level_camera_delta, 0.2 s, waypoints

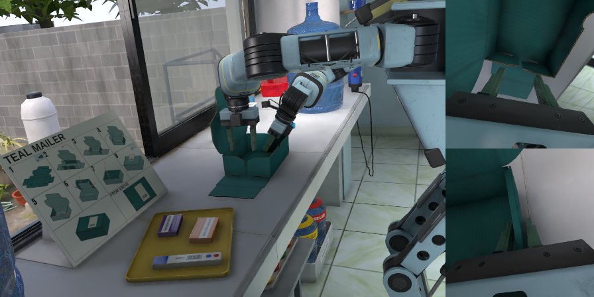R 106 500 1482, -50 84 21, 36 -2 93, 23. L 16 418 1267, 1 100 -1, 95 -1 -32, 59. Base. Camera 524, -4 31 95, 99 11 0

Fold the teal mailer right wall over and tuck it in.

R496505502498501504500 L491493479500469500487 B500500500
